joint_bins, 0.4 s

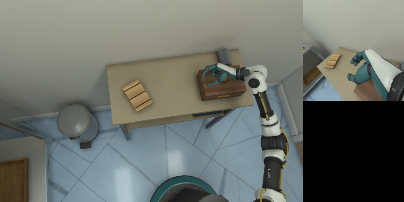R joints 40 58 81 93 -72 26, 572 -438 1035, 15 78 -61, 98 -19 0, 33, tips 15 23 124, 24 71 125, 6 71 125, -10 40 66, -22 39 60. Torso joints 284. Base. Camera 411 67 2083, 22 -21 -95, -62 -78 3

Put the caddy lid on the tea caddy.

129 122 137 123 129 140 88 128 128 128 128 128 128 128 128 128 128 128 128 128 128 128 128 128 128 128
